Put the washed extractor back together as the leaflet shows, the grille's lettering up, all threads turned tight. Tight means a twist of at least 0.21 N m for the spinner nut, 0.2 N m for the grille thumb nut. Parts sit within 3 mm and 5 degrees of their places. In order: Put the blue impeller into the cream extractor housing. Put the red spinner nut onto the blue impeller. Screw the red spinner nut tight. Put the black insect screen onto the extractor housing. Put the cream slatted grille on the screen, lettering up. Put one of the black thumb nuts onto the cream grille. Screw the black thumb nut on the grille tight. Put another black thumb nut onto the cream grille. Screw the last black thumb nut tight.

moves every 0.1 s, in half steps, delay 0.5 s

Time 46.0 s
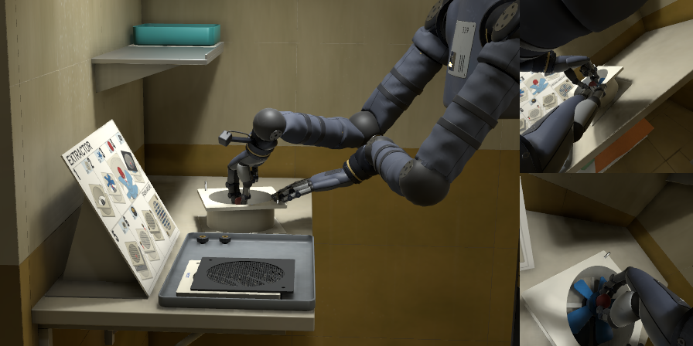C513 R489628744500600500451500587020t515530624i523564625m506565625r490542556l478542551e564591773 L534635738480597515595523479030t556396574i526357597m504347602r482355598l460377585e577593645

R498502500500468500500t500493500i500507500m500507500r500499502l500499501
R498500502500448500500r500497503l501498505
R500500502498428500500r500499506l500499504e521492578
R499502504498416500500r500499504l501498504
R500502502498410500500r500500503l500499504
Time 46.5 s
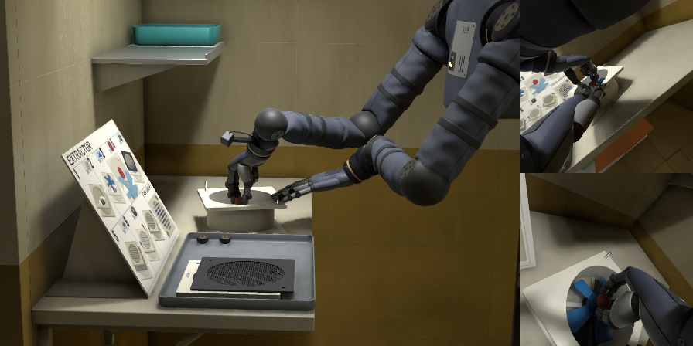C513 R490628744500600501445500584026t515527624i524567625m506568625r490542556l478542551e565591775 L534635738480597515595523479030t556396574i526357597m504346602r482355597l460377585e577593645

R498500502500410500500r500500502l501499504
R498500502500410500500r500500502e508456581
R498500502498410500500r500500502
R498500502498410500500r500500502l500500501
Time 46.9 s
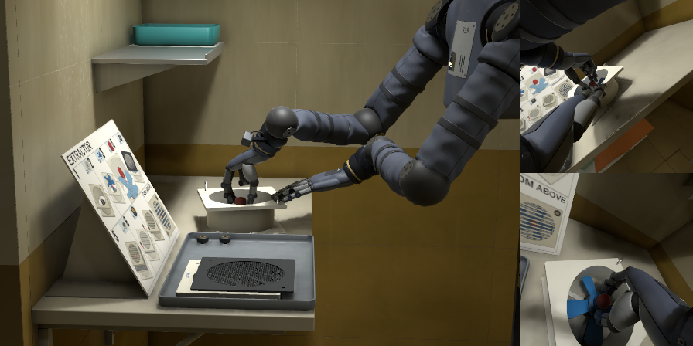C513 R490628745500600501412500548037t515521624i524573625m506573625r490540561l478540555e569589789 L534635738480597515595523479030t556396574i526357597m504346602r482355597l460377585e577593645

R498500502498412500500
R495500503498414500500r500500502 Lm500513512
R495500503498414500500e467450520
R493500503498416500500
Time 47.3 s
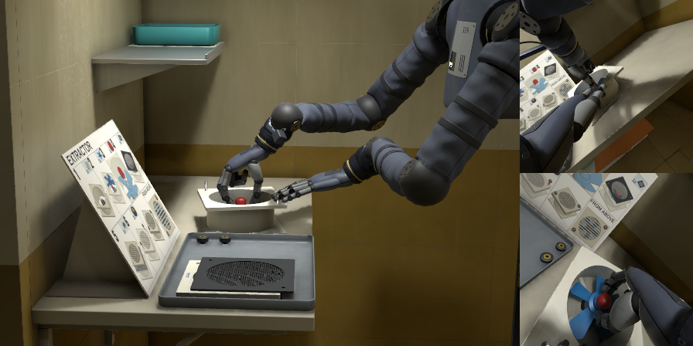C513 R490628745500600502401500484038t515520624i524573625m506573625r490540564l479539559e571581806 L534635738480597515595523479030t556396574i526357597m504346602r482355597l460377585e577593645

R493498503498418500500 Lr500507508
R494498501496416497500
R496500499498412498500
R496500499498410500500 Lr500507507
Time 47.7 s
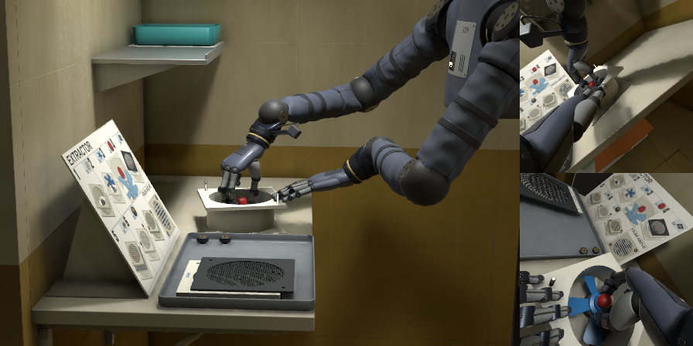C513 R490628745500600502431501427038t515520624i524573625m506573625r490540566l479539559e566570813 L534635738480597515595523479030t556396574i526357597m504347602r482355597l460377585e577593645

R496500499498414500500 Lr500506506
R496500499500428500500
R496500499500446500500 Lr500507507
R498500502502472500500
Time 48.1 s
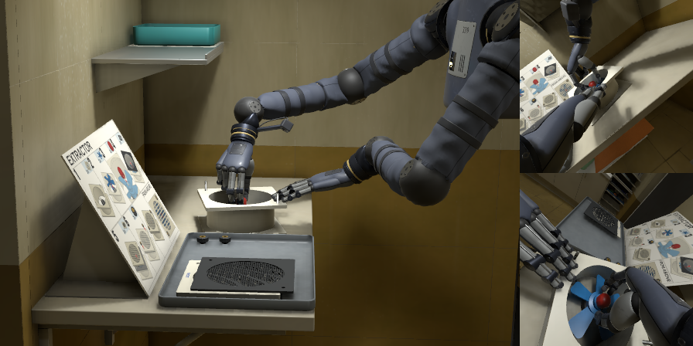C513 R489628745500600501487501401038t515520624i524573625m506573625r490540566l479539559e557567806 L534635738480597515595523479030t556396574i526357597m504347602r482355598l460377585e577593645

hold
hold
R498502502500500500500
hold
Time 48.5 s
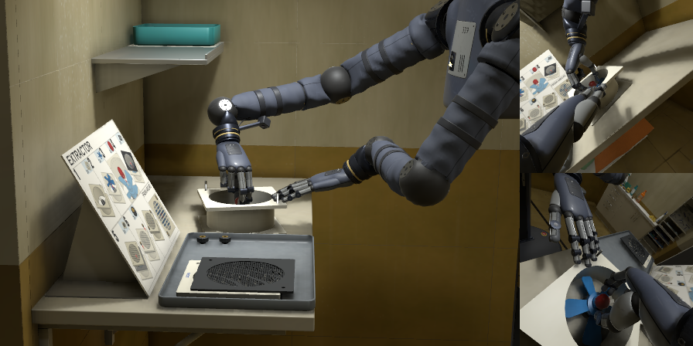C513 R489628745500600499539499408038t515520624i524573625m506573625r490540566l479539559e547565793 L534635738480597515595523479030t556396574i526357597m505347602r482355597l460377585e577593645

hold
Rt500505500i500496500m500495500
hold
Rm500495500 Lm499512513
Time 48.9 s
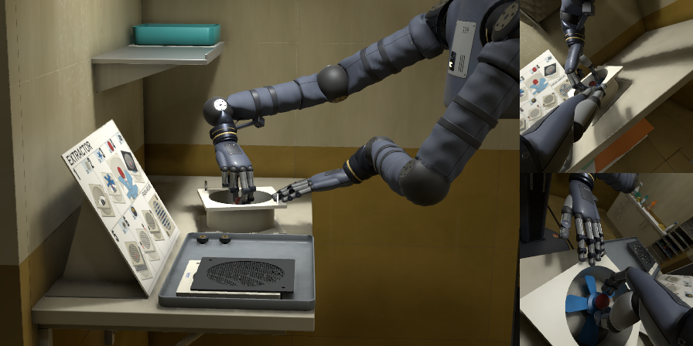C513 R489628745499600500542500409038t515520624i524573625m506573625r490540566l479539559e547564792 L534635738480597515595523479030t556396574i526357597m504347602r482355597l460377585e577593645

Rt499504500i500496500m500495500
Rt499504500i500496500m500495500
Rm500495500
Rt500504500i500496500m500498500 Lm499512512
Rt500499500i500496500m500500499
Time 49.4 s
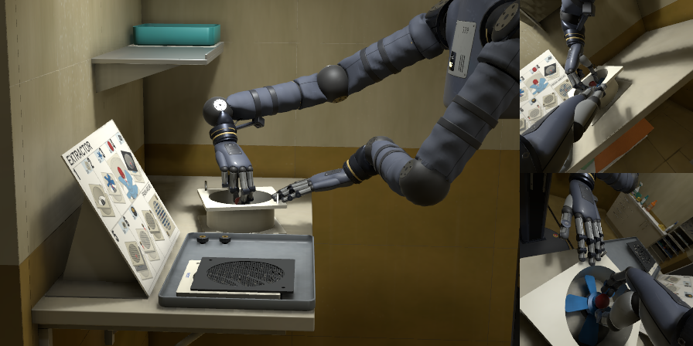C513 R489627745499600500542500409030t516524624i524570625m506569625r490540566l479539559e547564792 L534635738480597515595523479030t556396574i526357597m504347602r482355597l460377585e577593645

Rt500501499i500501500m500498499
Rt501508498i499498499m500495498r500501499l500500499 Lm499511511
Rt501512497i499497499m500493498r500500497l501500497
Ri499495499 Lm500512511
R498502502500508500500t501512497m500493498r500500497
R498502502500530500500r500500497l501500497 Lm500511510
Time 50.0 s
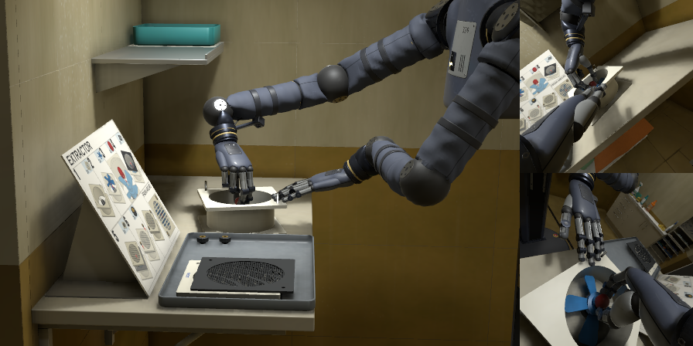C513 R489627745499600500542500409023t515527624i524566625m506565625r490540566l479539559e547564792 L534635738480597515595523479030t556396574i526357597m504346602r482355597l460377585e577593645

R500502502500554500500t501511497 Lm499513511
R500504502500578500500r500500497e551514569
R500504502500592500500t501512497i499495499r499500497l500500498 Lm499513512
R500502502498594500500t501514496i499494498m499492497 Lm499514512
R500504500498590500500t501516496i499493498m499491497r500501497l500501498
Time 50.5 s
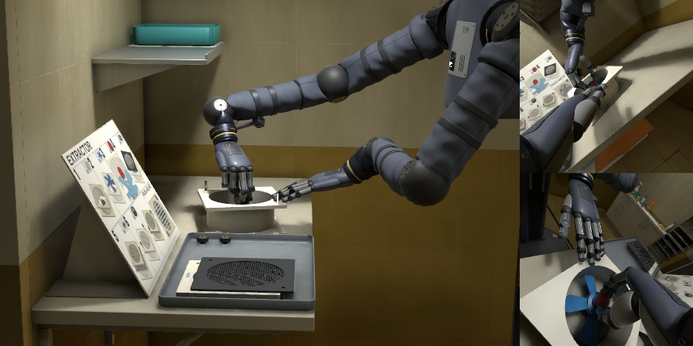C513 R489628745499600500538500407021t515529624i523565625m506564625r491540563l479539557e548565795 L534635738480597515595523479030t556396574i526357597m504346602r482355597l460377585e577593645

R500504500500586500500r500501498e550528524 Lm500514513
R500502500500584500500l500501499 Lm500513512
R500502500500586500500r499501499l500501499e538540495 Lm500514513
R500504498500590500500 Lm499513513
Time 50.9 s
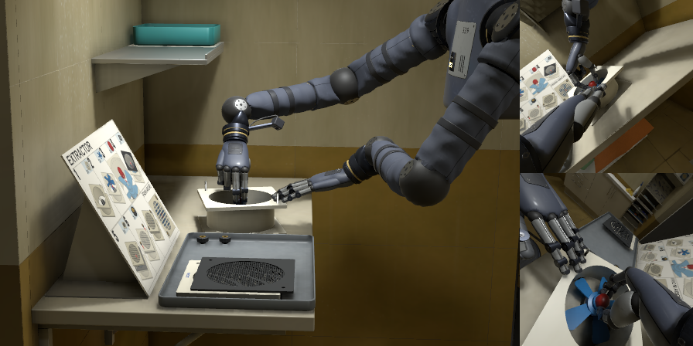C513 R489628745500600501480501402020t515529624i523565625m507564625r490540559l479539554e559568809 L534635738480597515595523479030t556396574i526357597m504347601r482355597l460377585e577593645

R500504498500594500500
R498504498500598500500t502515495r500502499l500501499
R498504498502600500500 Lm500514514r501507508
R498504498502602498500
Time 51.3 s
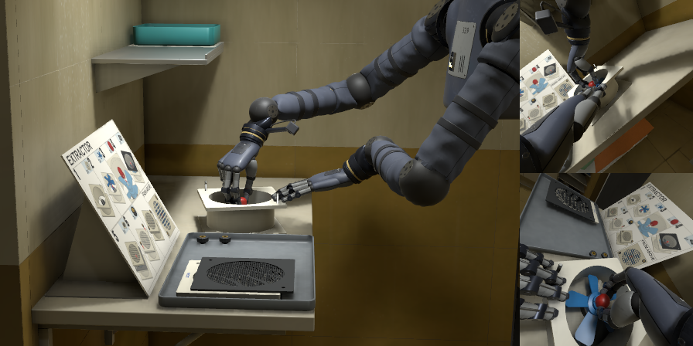C513 R489628745500600500426500433020t514530624i523565625m506564626r490540557l479540552e568574812 L534635738480597515595523479030t556396574i526357597m505347601r482355597l460377585e577593645

R498504500500602498500 Lm500513513
R498502500500602498500e473524399
R498502500502590498500 Lr500508508
R498502498502558498500 Lm499513513
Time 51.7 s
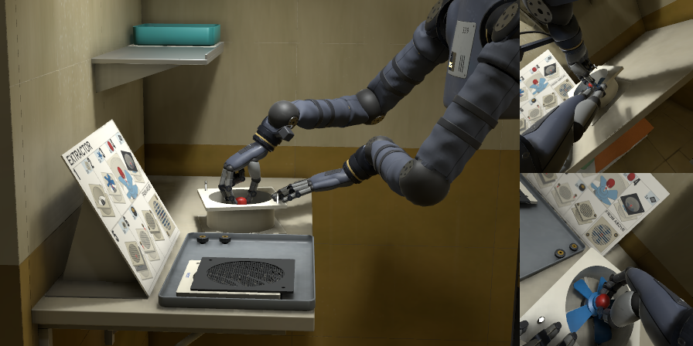C513 R490628745500600500400500496020t514530624i523564625m506564626r490542556l478541551e572585801 L534635738480597515595523479030t556396574i526357597m504347601r482355597l460377585e577593645

R498502500502532498500
R498502500500522498500 Lr500506506
R498502500500520498500 Lm499512512r500507506
R498502500500520498500 Lm499511511
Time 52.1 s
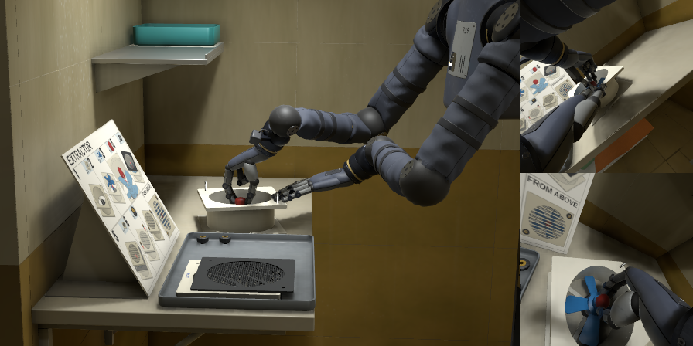C513 R490628745499600499423500564020t514529624i523564625m506564626r490543556l478542550e568591781 L534635738480597515595523479030t556396574i526357597m505347602r483355598l460377585e577593645

R498502500500516498500
R498502500500510498500 Lm499511511r500508508
Lr500507507
hold
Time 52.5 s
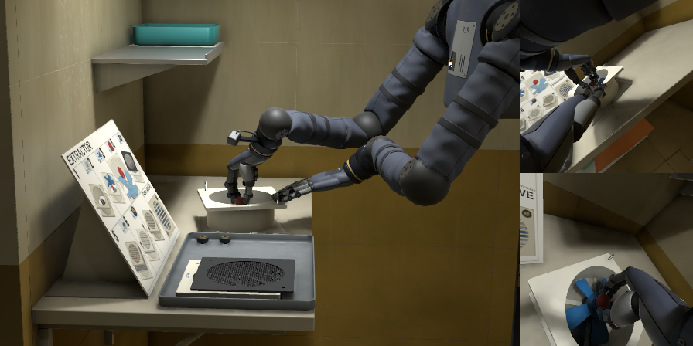C513 R490628745499600500442500582020t514529624i523564625m506564626r490543556l478542550e566591775 L534635738480597515595523479030t556396574i526357597m504347602r482355598l460377585e577593645

hold
R498502500500498500500t502510498i499496499m500494498
Rt500502500i500499500m500499500 Lm500511511r500507508
R498502500498496500500t500499500i500501500m500501500
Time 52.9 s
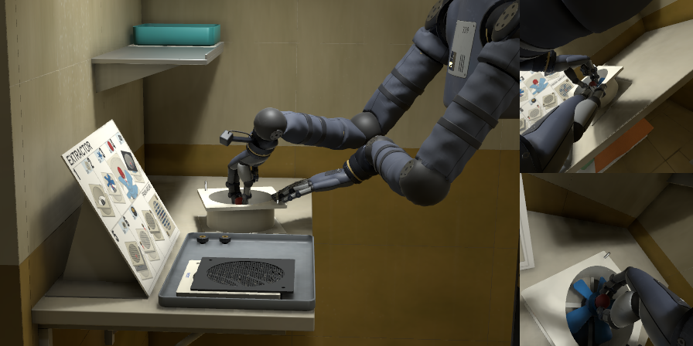C513 R490628745500600501451500587020t514529624i523564625m506564626r490543556l478542550e565591772 L534635738480597515595523479030t556396574i526357597m504346602r482355597l460377585e577593645

R498502500498490500500t500498500i500503500m500503500
R500504500500476500500t500496500i500504500m500503500
R500504502500460500500t500494500i500506500m500507500r500499501l500499501
R500502502500438500500t501494500i500505500m500507500r500497503l500499503e517494569 Lm500511510
R497500504500420500500i500504500m500505499r500498506l501498506 Lr500508508
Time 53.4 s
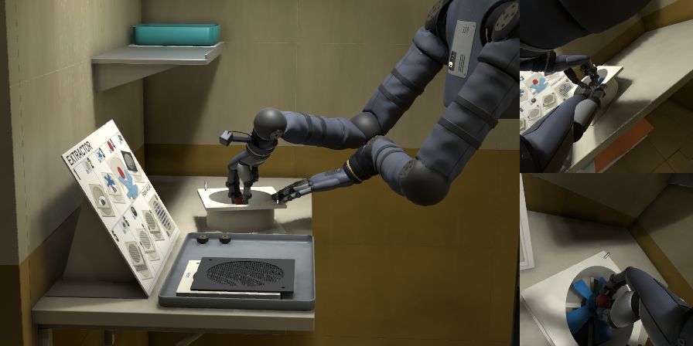C513 R489628745500600500449500586022t514528624i524565625m506565626r490543556l478542550e565591772 L534635738480597515595523479030t556396574i526357597m504346602r482355597l460377585e577593645

R499502504500412500500r500500505 Lm499512511
R500502502498410500500r500500503l500499503
R500502502498410500500r500500502l500500502 Lm499513511
R498500502498410500500m501500500r500500502l500500502e505454578 Lm500513512
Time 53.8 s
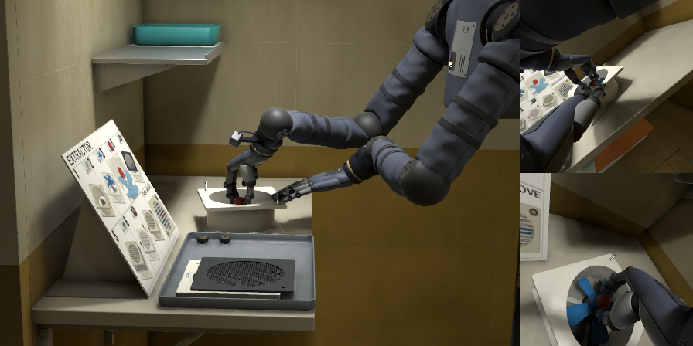C513 R490628744500600501426500568034t514523624i524571625m506572626r490541557l478541552e568591781 L534635738480597515595523479030t556396574i526357597m504346602r482355597l460377585e577593645

R498500502498410500500r500500502
R497500504498412500500r500500502l500500502 Lm500513512
R497500504498412500500r500500502
R495500503498414500500l501500501
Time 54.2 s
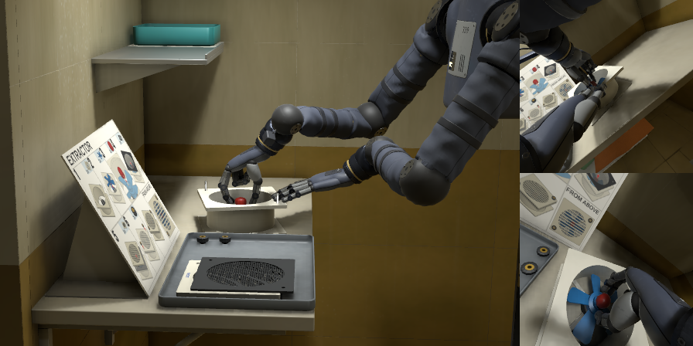C513 R490628745500600501400500508037t515521624i524573625m506574625r490540562l478539557e572586799 L534635738480597515595523479030t556396574i526357597m504347601r482355597l460377585e577593645

R493500503498416500500e463456511 Lm499513513
R493500503498418500500
R495498503498416500500 Lr500507508
R496500499498412500500 Lm499513512
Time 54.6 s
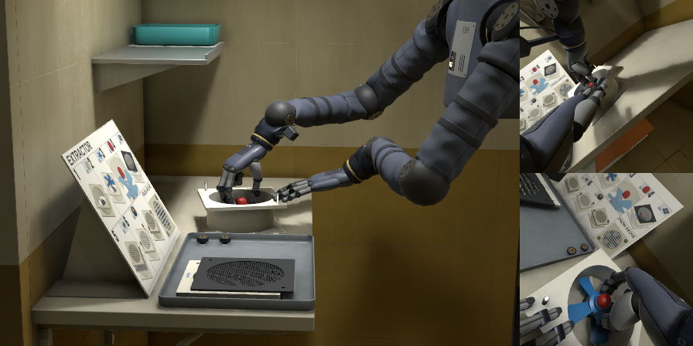C513 R490628745500600501416501446038t515521624i524573625m507574625r490541565l478539559e569575811 L534635738480597515595523479030t556396574i526357597m504347601r482355598l460377585e577593645

R496500499498412500500 Lm500512512
R496500499500412500500 Lr500506507
R496500499500420500500
R496500499500434500500 Lr500507507
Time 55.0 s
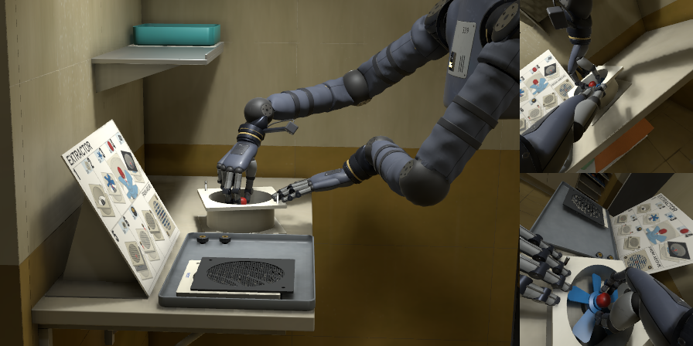C513 R490628746500600501463501407038t515521624i524573625m507574625r490541566l479539559e562568810 L534635738480597515595523479030t556396574i526357597m504347602r482355598l460377585e577593645

R498502500500460498500
R498502502500484498500
Lr500506506
R498500502502500500500 Lr500507507
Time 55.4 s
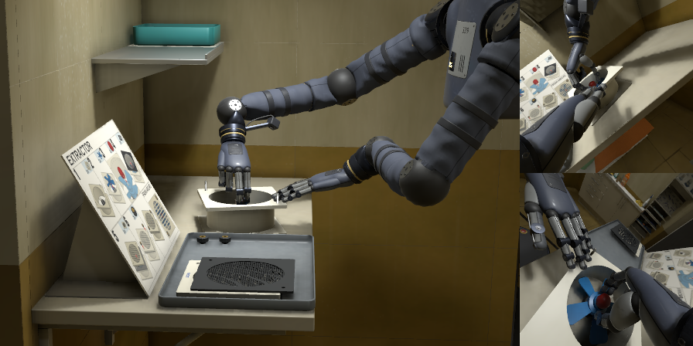C513 R489628745499600500525500403038t515521624i524573625m507574625r490541566l479539559e551566798 L534635738480597515595523479030t556396574i526357597m504346602r482355598l460377585e577593645

hold
Rt500501500i500499500m500499500
Rt500505500i500495500m500496500
Lm499513513
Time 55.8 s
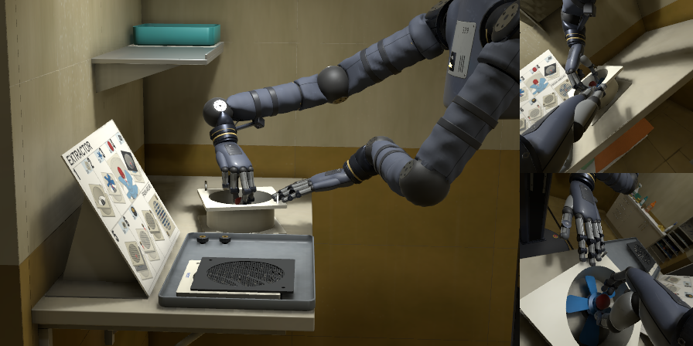C513 R489628745500600499542499409038t515521624i524573625m507574625r490541566l479539559e547565792 L534635738480597515595523479030t556396574i526357597m504346602r482355597l460377585e577593645

Rt500504500i500495500m500496500
Rt500504500i500495500m500496500
Rt500504500i500495500m500496500
Rt500504500i500495500m500496500 Lm499512512r500507507
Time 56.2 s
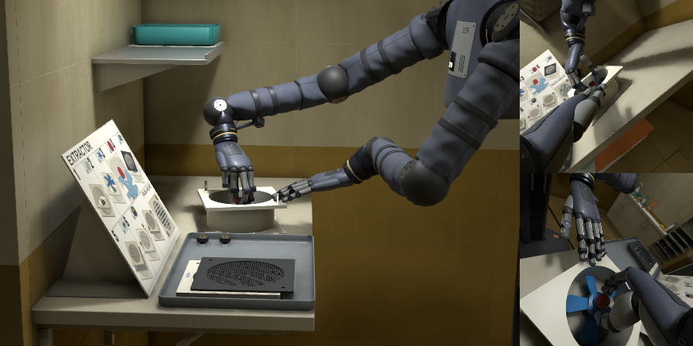C513 R489628745500600500542500409035t515522624i524572625m507572625r490541566l479539559e547565792 L534635738480597515595523479030t556396574i526357597m505346602r483355597l460377585e577593645

Rt500504500i500501500m500495500
Rt500502499i500498499m500499499
Rt501508498i499495499m499497499r500500498l500500498
Rt501511497i499492498m499496498r500500497 Lm499512511
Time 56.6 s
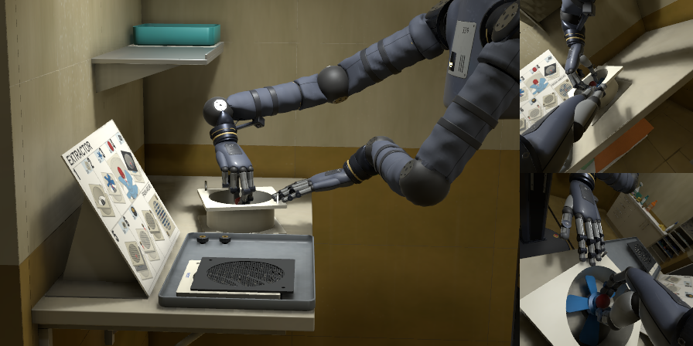C513 R489628745500600500542500409024t515527624i524566626m507567625r490541566l479539559e547565792 L534635738480597515595523479030t556396574i526357597m504346602r482355597l460377585e577593645

R498504502500518500500i499493498m499495498l501500497
R498504502500542500500t501511497i499493498m500494498r500500497
R498502502500568500500t501512497i499493498m500494498r500500497l501500498e547514562 Lm499513512
R500502502500588500500t501514496i499492498m500493498l500500498
R500502502500596500500t502516496i498491498r500500497l500500498
R500504502500598502500t502516495m500492497l500500498e560514555 Lm500513512
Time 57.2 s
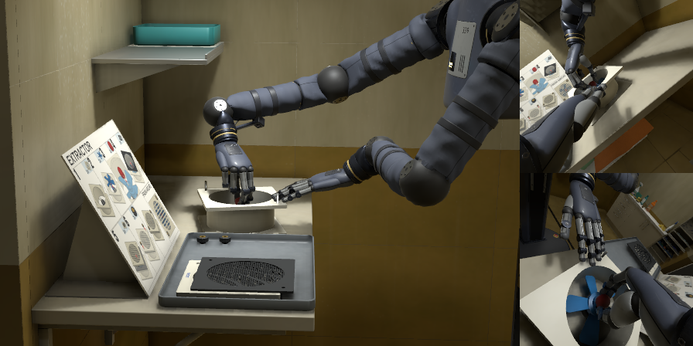C513 R489628745500600500541500409020t515530624i524564625m506566625r490541564l479539558e548565794 L534635738480597515595523479030t556396574i526357597m504346602r482355597l460377585e577593645

R500504502500594502500r500501497l500501498e559528532
R500502502498588502500t502515495l500501498 Lm500513512
R498504502500586500500 Lm499513513
R498504500500588500500r499501498l500501499e530542484
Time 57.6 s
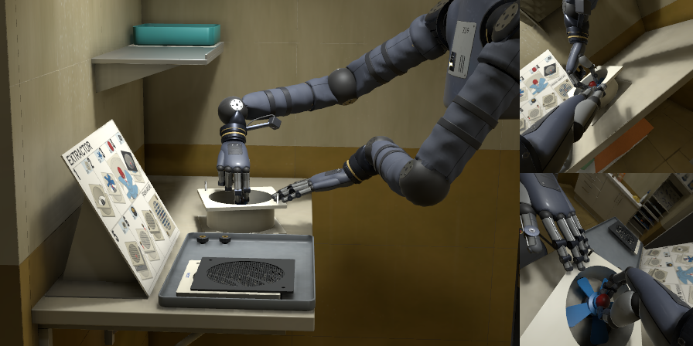C513 R490628745500600501489501401019t514530624i524564625m506566625r490540561l479539555e559568807 L534635738480597515595523479030t556396574i526357597m504347602r482355597l460377585e577593645

R498504500500592500500
R498504502500596500500
R498504502502600498500
R498504502502602498500
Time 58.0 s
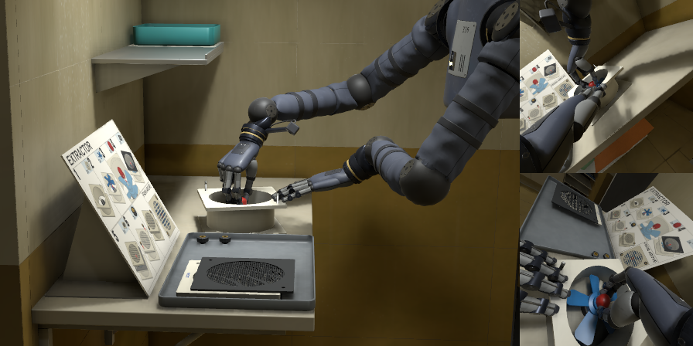C513 R490628745500600500429500430019t515531624i524564626m506566625r490541558l479540552e568573812 L534635738480597515595523479030t556396574i526357597m505347602r483355597l460377585e577593645

R498504502502602498500
R498504502500602498500e475528401
R498502502500596498500
R498502500502568498500t501513496i499492497m500494498r500501499l500501499
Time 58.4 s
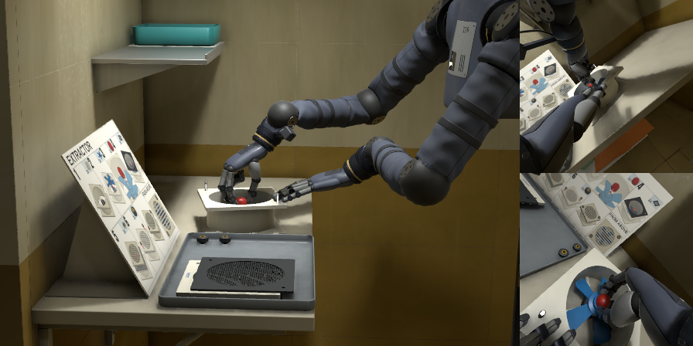C513 R490628745499600500401499490019t515530624i524564626m506565625r490542556l478541552e573585801 L534635738480597515595523479030t556396574i526357597m504347602r482355597l460377585e577593645

R500502500502538498500t501511497i499493498m500496499
R500502502500522500500i499494498
R500502502500518500500i498493498m500495498
R500502502500518498500t501513496i498492498m500494498
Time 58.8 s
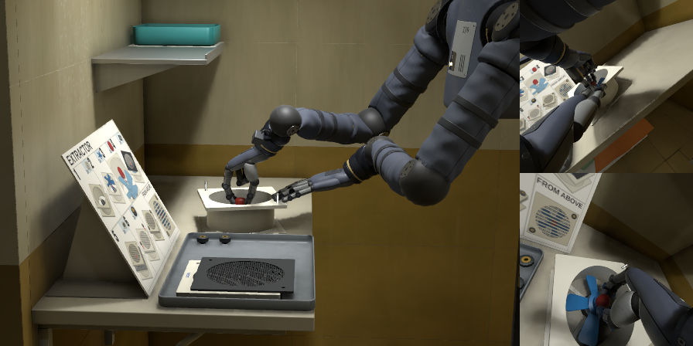C513 R490628745500600499420500561019t515530624i524564626m506565625r490542556l478541552e569592781 L534635738480597515595523478030t556396574i526357597m504346602r482355597l460377585e577593645

R498502502500518498500t501515496m500493498 Lm500513513
R498502502500512500500t501516495i498491497
R500502502t501514496i499492497m500495498
Rt501511497i499494498m500496498 Lm499513512
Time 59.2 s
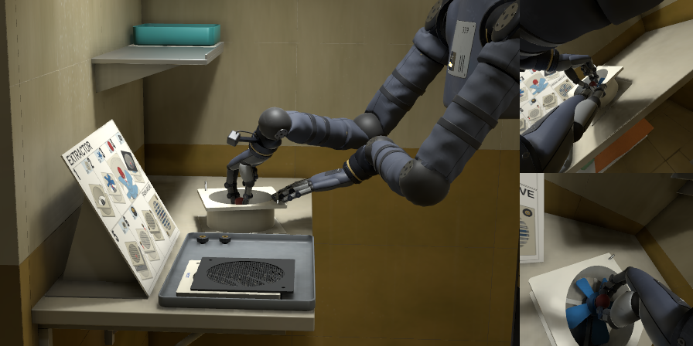C513 R490628745500600500441500581020t515530624i524564625m506565625r490543556l478542551e567592774 L534635738480597515595523479030t556396574i526357597m504347602r482355597l460377585e577593645

Rt501513497i499493498m500495498 Lm499512512
Rt501510498i499494499m500496499
Rt500504499i499498499m500498499 Lm500513512
R498502502500496498500t500499500i500501500m500501500 Lm500513512r499507507
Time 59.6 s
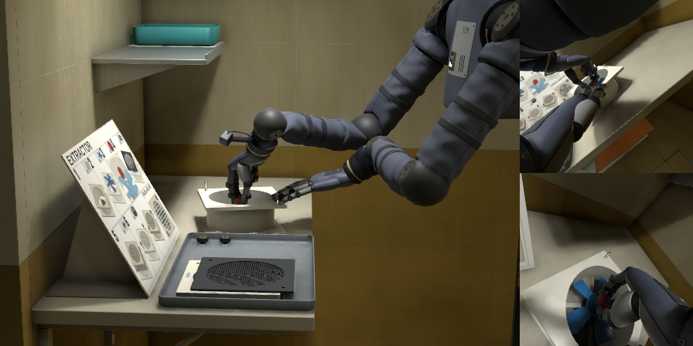C513 R489628745500600500450500587019t515530624i524563625m506565625r490543556l478542551e566592771 L534635738480597515595523479030t556396574i526357597m504346602r482355597l460377585e577593645

R498504502500494498500t500498500i500502500m500502500
R500502500500490500500t500497500i500503500m500503500
R500502500500476500500t500496500i500504500m500504500
R498502502500460500500t500493500i499508500m500506500r500499504l501498503e511500545 Lm499513512
R498502502498438500500t500495500l501497505 Lr500506507
R500502502498420500500r500498507l500499503
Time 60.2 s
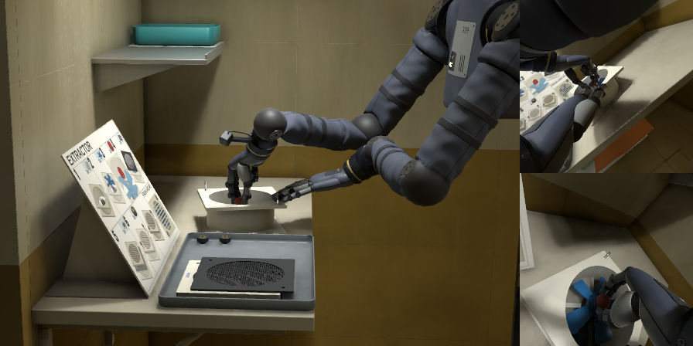C513 R489628745500600501449500586023t515527624i524565625m507566625r490543556l478542551e566592772 L534635738480597515595523479030t556396574i526357597m504347602r482355597l460377585e577593645

R500500502500412500500i500501500r500499504l500499505
R498500500500410500500t500499500e518470591
R498500500498410500500r500500502l501499504 Lr500506506
R498502502498410500500r500500502
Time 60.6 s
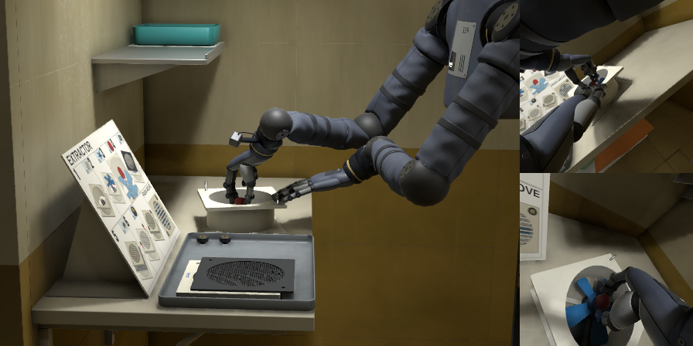C513 R490628745500600501426500568036t515522624i524572625m507572625r490542559l478540553e568592781 L534635738480597515595523478030t556396574i526357597m504347602r482355597l460377585e577593645

R498500502498410500500r500500502 Lm500513512
R496500501498410500500r500500502 Lr500506507
R496500501498412500500
R495500503498414500500 Lm500513513
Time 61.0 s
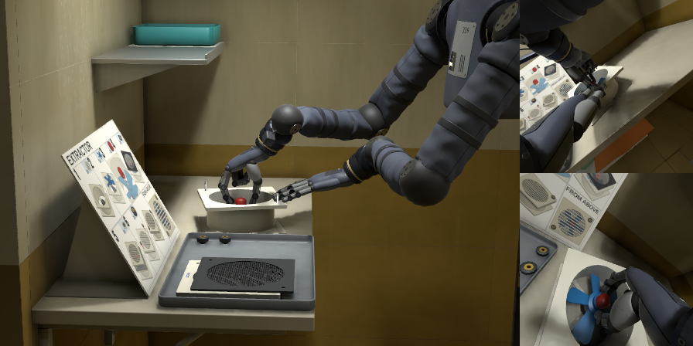C513 R490628745500600501400500509038t515521624i524573625m507573625r490541563l478539558e572586799 L534635738480597515595523479030t556396574i526357597m504347602r482355598l460377585e577593645

R495500503496416499500e465454513 Lr500507507
R493498503496418499500 Lr500508508
R494498501498416500500
R495500497498412500500 Lr500506506
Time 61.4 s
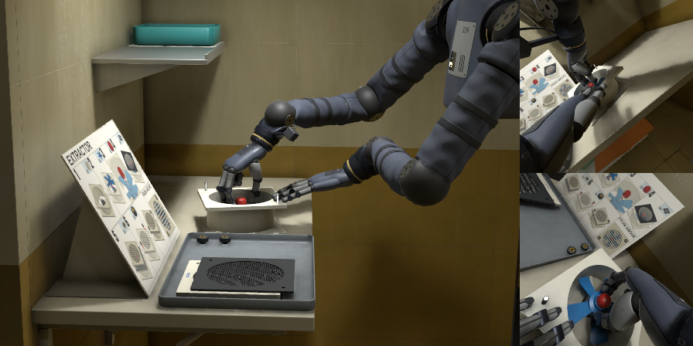C513 R490628745500600502416501446038t515520624i524573625m507573625r490540565l479539559e570576811 L534635738480597515595523479030t556396574i526357597m504347602r482355597l460377585e577593645

R494500499498410500500
R496500499500412500500
R496500499500422500500
R496500499500436500500
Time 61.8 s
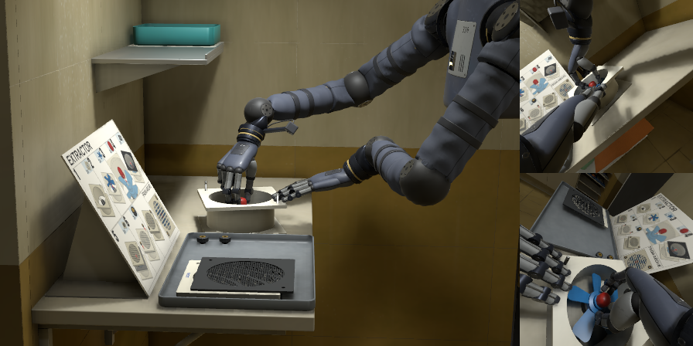C513 R490628746500600501463501407038t515520624i524573625m507573625r490540566l479539559e562569810 L534635738480597515595523479030t556396574i526357597m504347602r482355598l460377585e577593645

R498502500500458500500
hold
hold
Lr499506506
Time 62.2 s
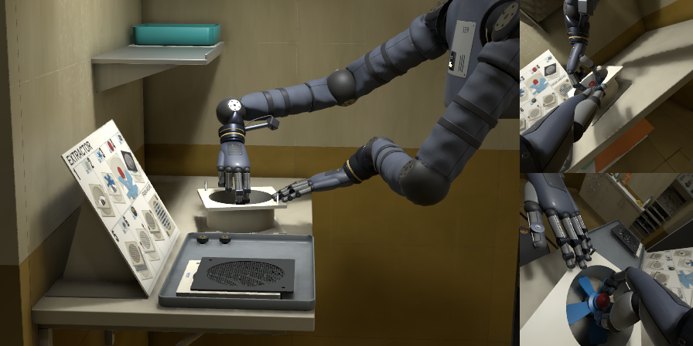C513 R489628745499600500525500403038t515520624i524573625m507573625r490540566l479539559e551567797 L534635738480597515595523479030t556396574i526357597m504347602r482355597l460377585e577593645

hold
hold
Rt500505500i500495500m500496500
R498500502
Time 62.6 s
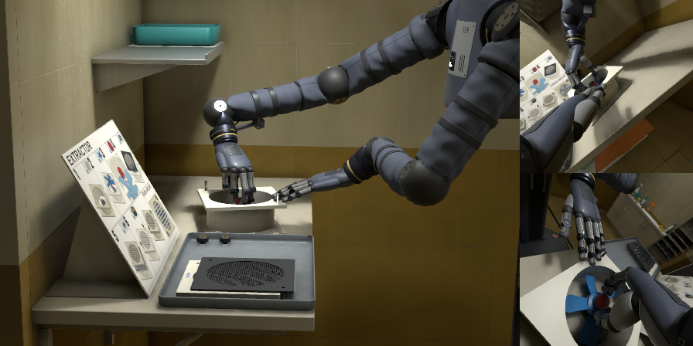C513 R489628745499600499542500409038t515520624i524573625m507573625r490540566l479539559e547565792 L534635738480597515595523479030t556396574i526357597m504346602r482355597l460377585e577593645

Rt500505500i500495500m500496500
Rt500504500i500495500m500496500
Rt500504500i500495500m500496500
Rt500504500i500494500m500496500
Rt500504500i500500499m500495500
Rt500501500i500497499m499500500
